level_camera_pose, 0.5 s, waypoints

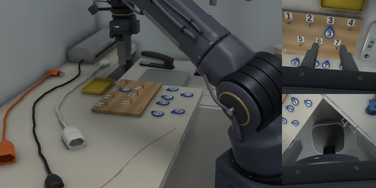R 239 199 1146, 0 100 0, 88 0 47, 110. L -56 372 1183, 0 100 -1, 28 1 96, 42. Camera 487, -1 38 92, 100 2 0
R560550536500600500588500547110 L486593546500600499528501596042

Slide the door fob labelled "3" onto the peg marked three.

done
